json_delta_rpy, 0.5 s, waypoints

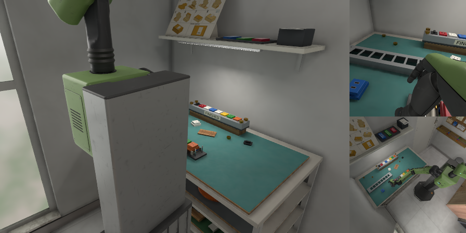R 526 -554 917, 47 -10 -87, -15 -99 3, 38, tips 15 11 124, 15 83 126, 6 44 74, -10 40 66. Base. Camera -486 304 1483, 62 -68 -40, -73 -68 1

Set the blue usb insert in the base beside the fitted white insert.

{"arm": {"position": {"x": 2.7, "y": -0.3, "z": -1.9}, "rotation": {"roll": 0.0, "pitch": 0.3, "yaw": 0.0}, "grip": 0.40, "thumb": {"thumb_x": -0.8, "thumb_y": 0.0, "thumb_z": 0.0}, "index": {"index_x": 0.1, "index_y": -0.6, "index_z": 0.0}, "middle": {"middle_x": 0.0, "middle_y": 0.3, "middle_z": -0.5}, "ring": {"ring_x": 0.0, "ring_y": 0.0, "ring_z": 0.1}}, "base": {"forward": 98.7, "left": -1.0, "turn_left": -1.1}}
